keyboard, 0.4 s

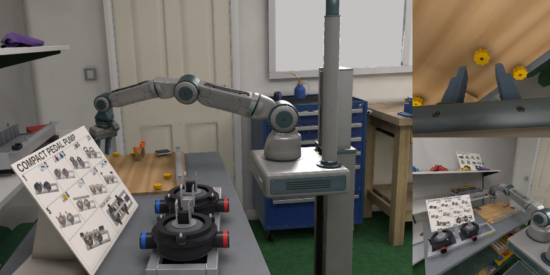R -460 450 1768, -17 98 13, -64 -1 -77, 38. Base. Camera 1399, -1 22 98, 100 4 0

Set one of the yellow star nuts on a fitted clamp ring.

> a7 f38 w5
